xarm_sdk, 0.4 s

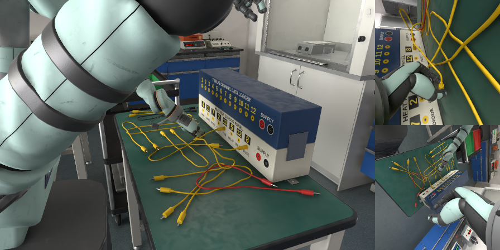R 499 -98 452, 46 -39 -80, 0 90 -44, 8, tips 13 25 105, 13 54 105, 6 37 63. L 534 334 13, 53 36 -77, -54 84 2, 8, tips 12 -24 104, 13 -54 106, 5 -37 62. Base. Camera 255 -554 458, 24 89 -39, 97 -26 -1
right.set_servo_cartesian([499.3, -98.1, 452.4, -151.3, 24.1, -167.3])
right.set_gripper_position(84)
right.move_thumb(12.9, 24.5, 104.7)
right.move_index(12.7, 53.5, 105.5)
right.move_middle(5.5, 36.6, 62.9)
left.set_servo_cartesian([533.9, 334.1, 13.0, 178.4, 39.9, -148.0])
left.set_gripper_position(88)
left.move_thumb(12.5, -24.5, 104.3)
left.move_index(12.8, -54.1, 105.5)
left.move_middle(5.3, -36.7, 62.1)
base.move(0.0, 0.0, 0.0)

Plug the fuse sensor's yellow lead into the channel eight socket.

right.set_gripper_position(81)
right.move_thumb(13.0, 24.5, 104.7)
right.move_index(13.0, 53.9, 105.8)
right.move_middle(5.5, 37.3, 62.3)
left.set_servo_cartesian([534.0, 334.1, 13.1, 178.4, 39.9, -148.0])
left.set_gripper_position(5)
left.move_thumb(12.6, -28.2, 104.5)
left.move_index(13.7, -47.1, 105.7)
left.move_middle(5.3, -36.7, 61.9)
